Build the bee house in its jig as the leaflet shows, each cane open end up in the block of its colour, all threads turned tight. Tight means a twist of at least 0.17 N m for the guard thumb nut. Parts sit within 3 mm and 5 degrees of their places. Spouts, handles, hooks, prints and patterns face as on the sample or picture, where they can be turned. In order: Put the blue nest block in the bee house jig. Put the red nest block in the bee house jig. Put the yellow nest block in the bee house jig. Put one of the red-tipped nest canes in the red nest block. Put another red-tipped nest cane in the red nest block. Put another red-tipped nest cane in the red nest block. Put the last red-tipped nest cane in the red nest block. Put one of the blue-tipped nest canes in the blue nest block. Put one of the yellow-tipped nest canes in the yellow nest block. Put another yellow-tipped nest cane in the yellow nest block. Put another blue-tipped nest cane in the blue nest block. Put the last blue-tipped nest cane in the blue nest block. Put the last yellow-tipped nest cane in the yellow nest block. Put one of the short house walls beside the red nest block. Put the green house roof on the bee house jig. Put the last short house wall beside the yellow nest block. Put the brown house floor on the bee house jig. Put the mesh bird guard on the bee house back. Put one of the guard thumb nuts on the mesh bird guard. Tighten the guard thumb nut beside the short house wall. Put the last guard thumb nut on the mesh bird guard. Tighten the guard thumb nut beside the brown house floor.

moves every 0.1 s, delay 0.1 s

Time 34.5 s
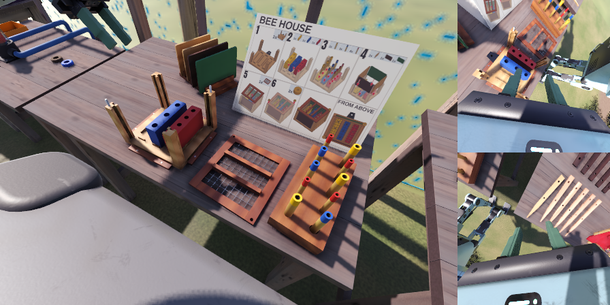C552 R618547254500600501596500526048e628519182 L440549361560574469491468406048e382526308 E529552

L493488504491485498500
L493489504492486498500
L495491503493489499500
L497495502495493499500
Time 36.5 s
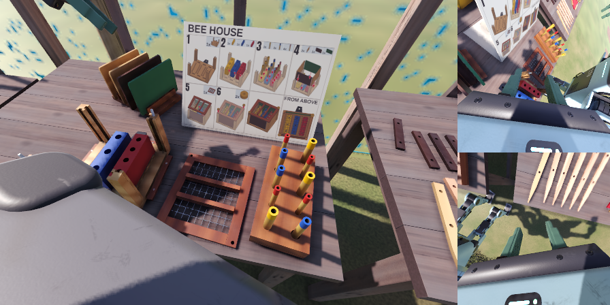C552 R618547254500600501596500526048e626519180 L437543363569567474514453413048e382527311 E529552

B518533431
B516530437
B514527444
B513523452
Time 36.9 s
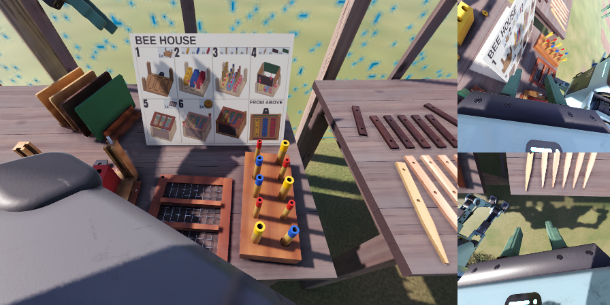C552 R618547254500600501596500526048e627519180 L437544363569567474514452413048e381527309 E529552

B510519460
B507514470
B504509482
B502504493
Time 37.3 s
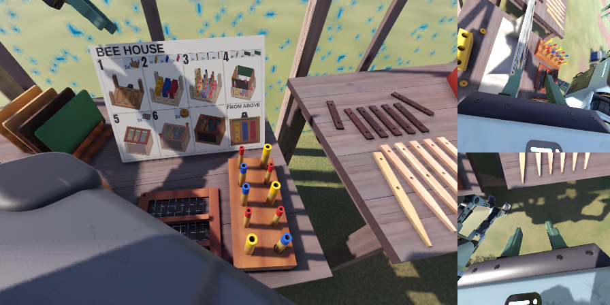C552 R618547254500600501596500526048e628519181 L437544363569567474514452413048e380527306 E529552

hold
hold
hold
hold
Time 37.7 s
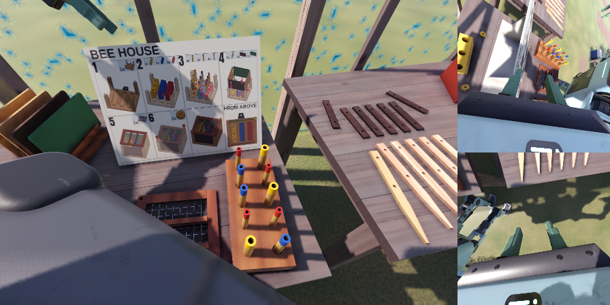C552 R618547254500600501596500526048e628519182 L437543363569567474514453413048e380527306 E529552

hold
L495507505500500500478
L490513511
L488517514
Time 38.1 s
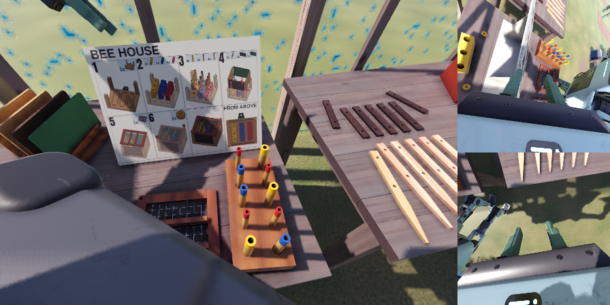C552 R618547254500600501596500526048e628519182 L435545365569567474514453413038e380528306 E529552

L489517513500500501500
L495516508
L501515503
L506513500
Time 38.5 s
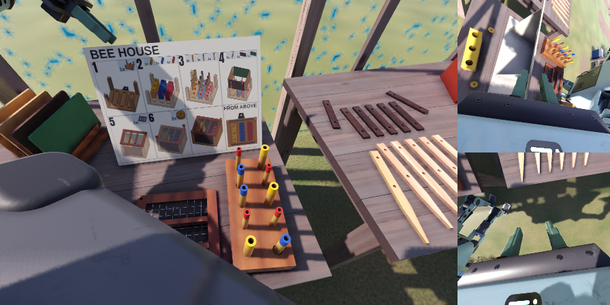C552 R618547254500600501596500526048e628519182 L432553369569568474514453413026e382529308 E529552

L509511498
L510510496
L510509496
L506505498
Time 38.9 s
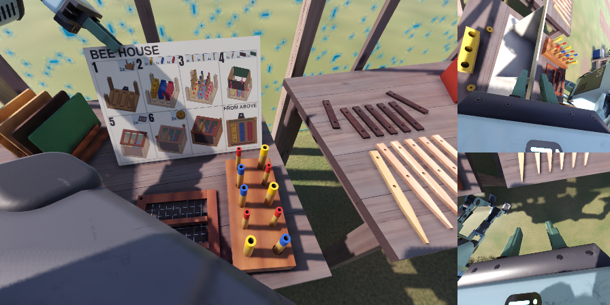C552 R618547254500600501596500526048e628519182 L436557368569568474514453413026e382530308 E529552

hold
hold
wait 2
L500500501500500500495
L500501501
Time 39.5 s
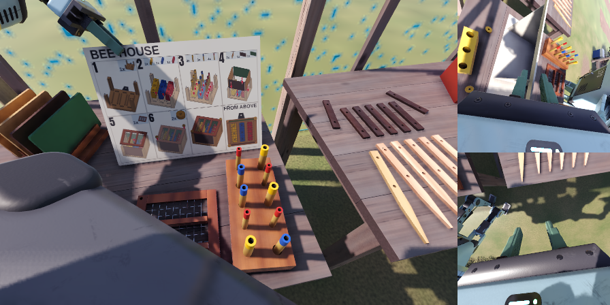C552 R618547254500600501596500526048e628519182 L437558368569568474514453413026e381531308 E529552

L500501501500500500495
hold
L500500500500500500495
hold
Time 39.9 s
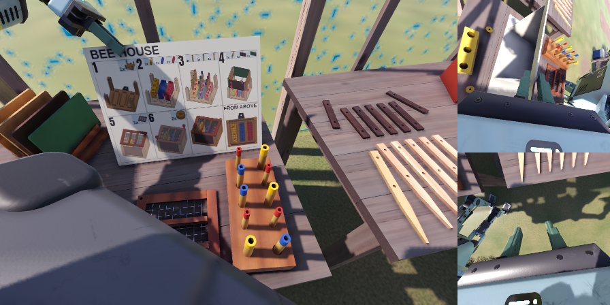C552 R618547254500600501596500526048e628519182 L437558368569568474514453413011e381531308 E529552

L500500500500500500497
hold
L500500500500500500497
hold
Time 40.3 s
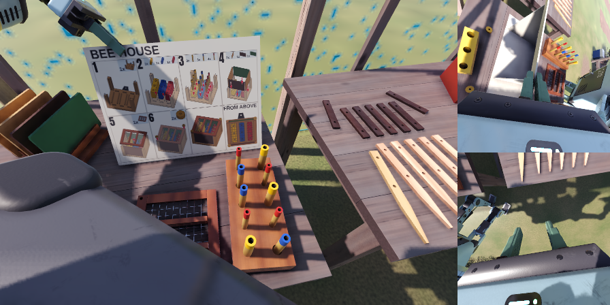C552 R618547254500600501596500526048e628519182 L437558368569567474514452413003e381531308 E529552

hold
hold
L502501501
L504501501501500501505
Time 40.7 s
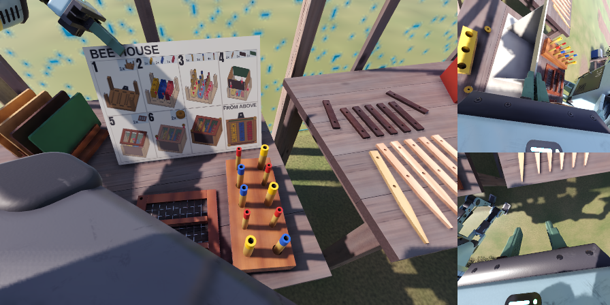C552 R618547254500600501596500526048e628519182 L437558368569567473513451414003e382531308 E529552

L505501502
L505501502
L505501501
L505501501
